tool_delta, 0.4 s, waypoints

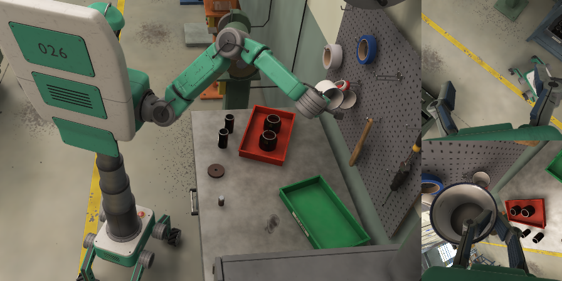R 425 948 1119, 44 60 67, -55 77 -33, 4. L -647 1162 1706, 26 90 35, 81 -1 -58, 116. Base. Camera 1494, 2 71 70, 100 -2 0

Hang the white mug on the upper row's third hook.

R537394479513490530496 L499500500 B500500500
